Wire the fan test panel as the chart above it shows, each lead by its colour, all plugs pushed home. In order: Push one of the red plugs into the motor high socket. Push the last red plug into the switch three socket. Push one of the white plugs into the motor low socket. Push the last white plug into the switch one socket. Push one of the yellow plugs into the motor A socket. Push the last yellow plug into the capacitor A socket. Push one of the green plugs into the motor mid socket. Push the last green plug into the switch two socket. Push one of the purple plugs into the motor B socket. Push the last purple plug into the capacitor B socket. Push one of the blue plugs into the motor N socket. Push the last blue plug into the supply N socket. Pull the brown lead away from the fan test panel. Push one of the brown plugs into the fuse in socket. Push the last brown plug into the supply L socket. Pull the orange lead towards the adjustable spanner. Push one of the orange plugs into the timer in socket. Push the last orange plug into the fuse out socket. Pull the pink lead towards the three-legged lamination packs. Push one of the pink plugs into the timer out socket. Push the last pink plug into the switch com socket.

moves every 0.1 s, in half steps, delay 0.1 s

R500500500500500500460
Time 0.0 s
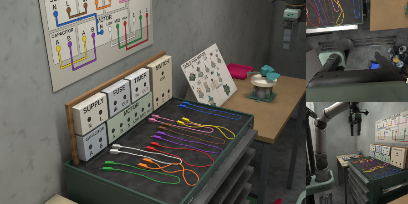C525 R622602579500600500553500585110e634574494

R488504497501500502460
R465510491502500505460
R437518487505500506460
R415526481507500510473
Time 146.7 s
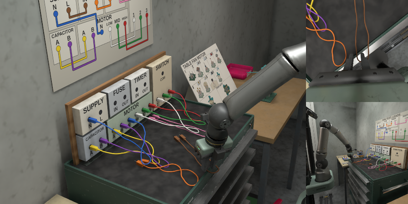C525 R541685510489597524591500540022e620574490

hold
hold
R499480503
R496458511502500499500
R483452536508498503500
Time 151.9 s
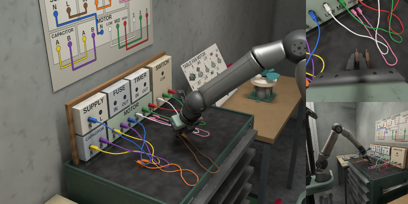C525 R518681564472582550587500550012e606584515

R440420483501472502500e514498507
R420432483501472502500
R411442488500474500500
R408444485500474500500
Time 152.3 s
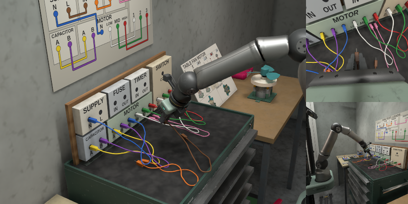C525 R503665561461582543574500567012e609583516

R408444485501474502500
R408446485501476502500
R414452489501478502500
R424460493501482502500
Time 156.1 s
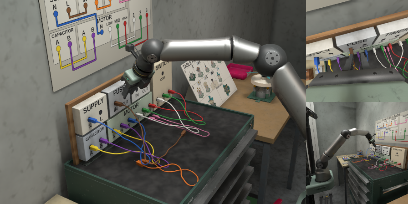C525 R474638562458581541571500571022e588597524

R536512508499536498500
R540516511499536498500
R544522511500534500500
R549526511500534500500
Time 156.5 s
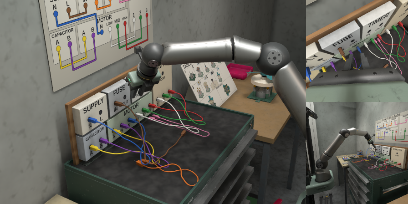C525 R483642564472581551588500548022e588594520

R547526512500536500500
R540526511499536498500
R538524507499536498500
R538524507500536500500
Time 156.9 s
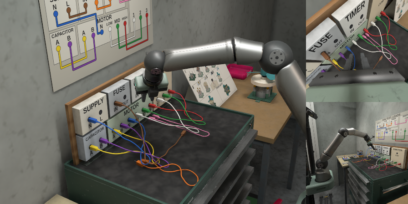C525 R493647567487582556597500523022e589592517

R538522507500536500500
R536522506499534498500
R536526506499534498500
R537526505500536500500e493508508
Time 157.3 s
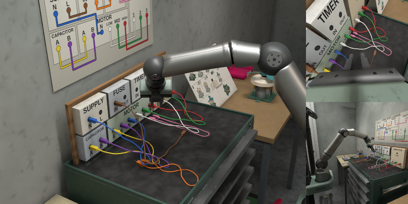C525 R501653568503582558600500495022e588593516

R537524505500536500500
R536526506500534500500
R532524503500532500500
R530522504499528498500
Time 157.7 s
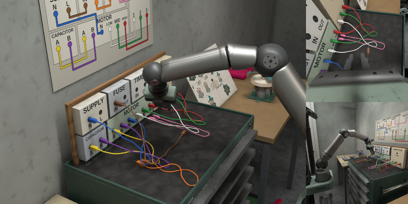C525 R509658569518582555595500468022e586594517

R523516503499522498500
R516510502500514500500
R509506500500508500500
hold
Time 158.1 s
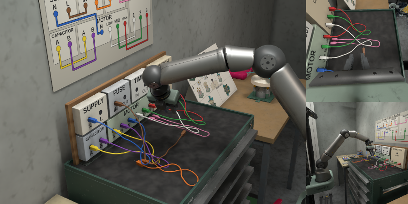C525 R514661570526582552589500455022e585595518

hold
hold
R508506494
R518514487498498501500
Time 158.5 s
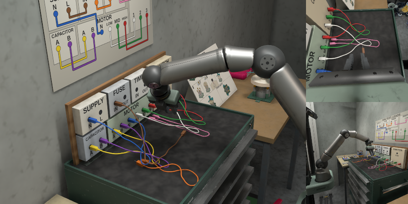C525 R514662570527582551589500454022e584596518

R526520484498496501500
R529522482500496500500
R526520484
R518514487500498500500
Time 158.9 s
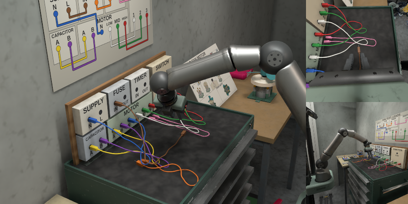C525 R520666566525582552590500456022e589592516

R510508493
hold
hold
hold
R505520511
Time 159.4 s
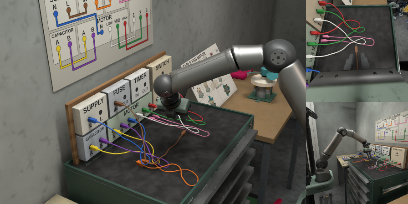C525 R522668565525582552590500457022e591590515

R510540522
R511552530500498500500e498512525
R514556531
R514556531
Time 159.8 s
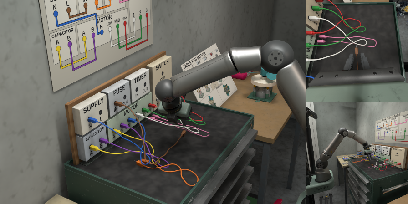C525 R524675569525582552590500457022e590592518

R509550525
R506538517
R505530511
R502518505
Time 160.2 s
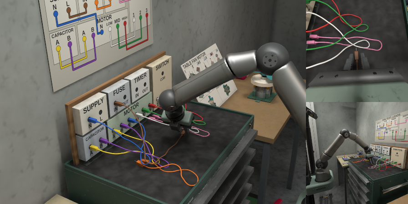C525 R526686574525582552591500458022e588595522

R501508502
hold
hold
R500500500500500500478
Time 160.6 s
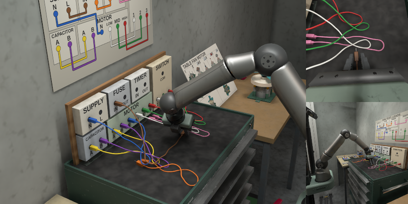C525 R526689575524582552591500458022e588596523

hold
hold
hold
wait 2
R498480496
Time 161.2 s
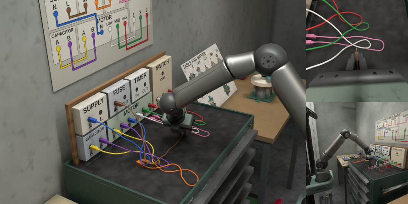C525 R526689575524582552591500458012e588596523

R497454493
R495430489500498500500
R493416485500494500500
R492426486503484501500e532472479
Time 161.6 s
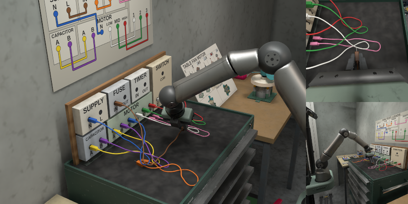C525 R526680574524582552591500458012e590593520

R488444488503472501500
R480458489503466501500
R468462482503464501500
R455464474504466500500
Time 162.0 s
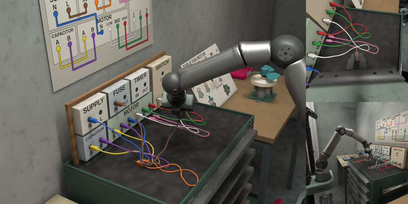C525 R523666571513581557597501476012e597587515

R446462467505466502500
R440462464503464503500
R441466465503466501500
R441470467503466501500
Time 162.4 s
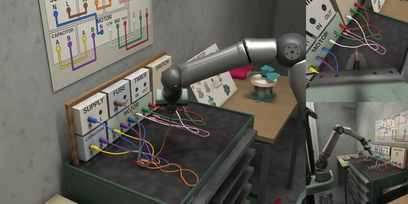C525 R511657564496579561600502504012e598585511

R443472466503464501500
R445470466503466503500e499502503
R443472466503466503500
R441472467503466501500
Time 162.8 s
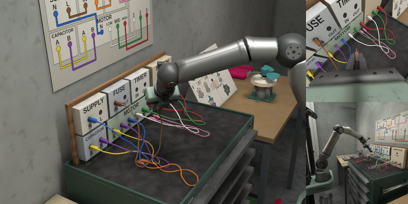C525 R498651556479578559595503530012e598585511

R438470464504466500500
R437474463505464502500
R441478465503464503500
R444484468503466501500
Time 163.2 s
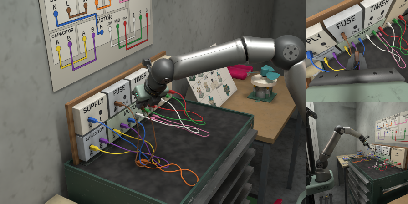C525 R484644548463576554584502554012e595586511

R443490471503466501500
R441496472503464501500
R438502473503466503500
R443514482503472503500e470528527
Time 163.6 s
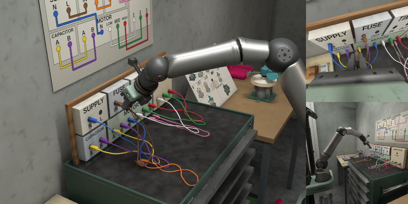C525 R471642542450575544566501575012e591590514

R456522489501480502500
R469526503500490500500
R477526508
R486516508
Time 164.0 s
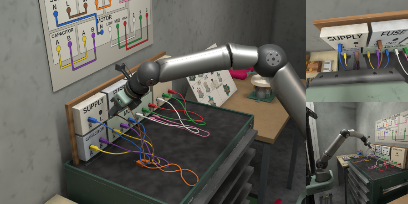C525 R461646539443574536553500585012e585596519

R495506504
R500500500
hold
hold
R500500500499500498500
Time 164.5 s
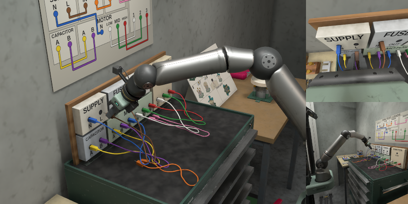C525 R459648541443574536553500585012e583597520

R500500500497500497500
R498498501496500495500
R499498503497500493500
R500500500497500493500
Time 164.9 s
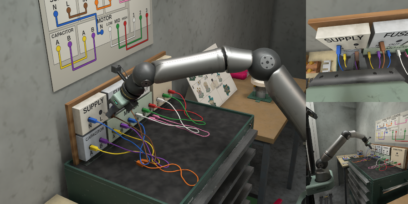C525 R459648541445576535553500585012e582598520

R500500500496500495500
R500498500496500495500
R496500502498500495500
R493500503498500495500
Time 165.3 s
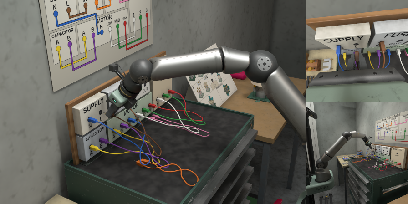C525 R459648541449579532553500585012e580600521

R490500507
R486498508499500498500
R483500510
R478500514
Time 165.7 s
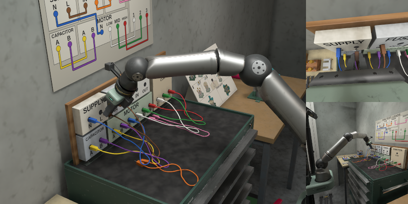C525 R456648542451581531553500585012e576604521

R474500516502500504500
R472500517502500505500
R470500520
R472500517
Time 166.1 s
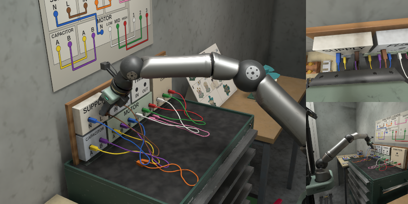C525 R453648544452582531553500585012e572608521

R474500516504500509500
hold
hold
R490502507502500504500
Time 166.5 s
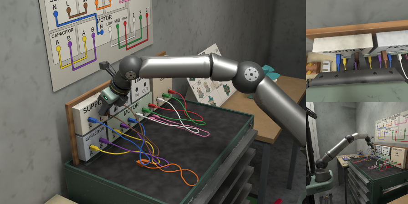C525 R453648545451581531554500584012e570609521

R498502501501500502510
R502502499
hold
hold
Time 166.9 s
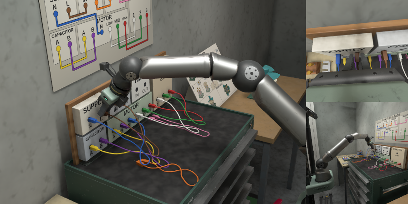C525 R453648545451581531554500584022e571608521

R500496500
R510480493
R526466484
R552470470496500495500e545460502
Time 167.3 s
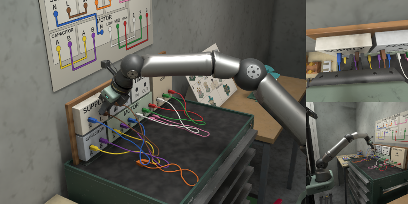C525 R454645544451581532554500584022e573606521

R575486457494500492500e563450502
R587510450493500490500
R590530446492500488500
R588540447492500486500
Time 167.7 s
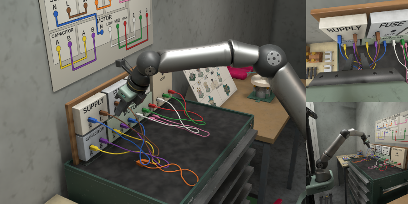C525 R471644534455585528553500585022e586596520

R589544449492500488500
R588546447492500488500e559464480
R589548449492500488500e555468480
R587548450492500488500e551470472
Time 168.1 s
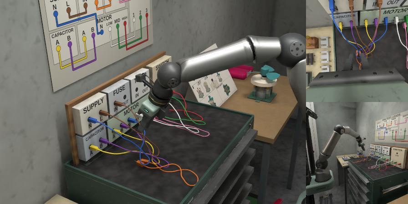C525 R491654522463590523553500584022e600586515

R586546448492500488500e547474468
R586548448492500488500
R585548451492500488500
R580542453493500490500
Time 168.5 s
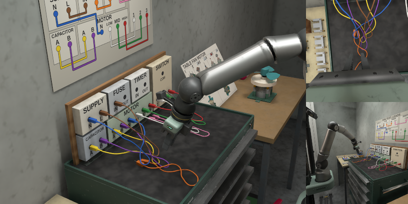C525 R510665511471594519553500584022e611580507

R572536456493500490500
R558528467494500492500
R538520478495500494500
R521510488498500495500
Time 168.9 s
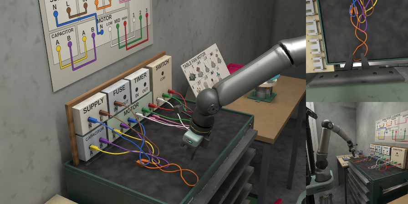C525 R525673502476596515554500584022e619576497

R506502495
hold
R500500500
hold
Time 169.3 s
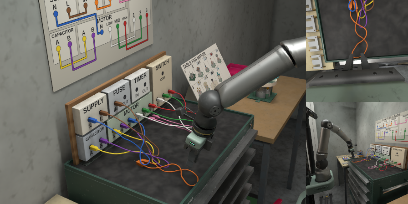C525 R527673501478597514554500584022e620575495

hold
R497506499500508500500
R495512498500516500500
R491516500500522500500
R491518500500528500500
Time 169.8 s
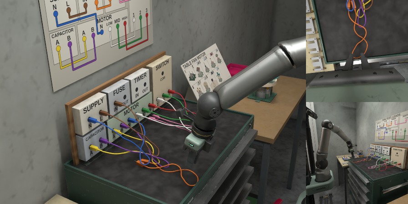C525 R526675501479597515559500581022e618576497

R490520498500530500500
R492520497500530500500
R492520497500530500500
R492522497500530500500e469512518
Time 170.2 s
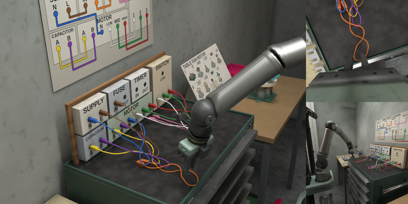C525 R524679500483597519575500566022e612578500

R490520498500528500500
R491520500500528500500
R493518499500524500500
R496518500501518502500
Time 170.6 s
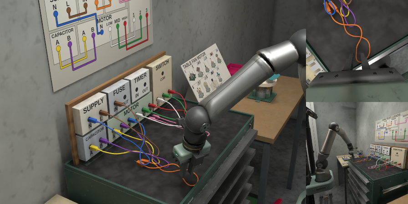C525 R522684500488597523588500547022e605580504

R496524502500510500500
R495526504
R496518506
hold
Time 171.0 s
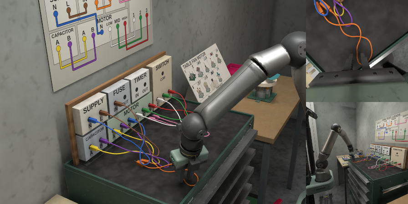C525 R521689500490597524592500539022e600582505

R500502500
R500502500501500502478
hold
hold
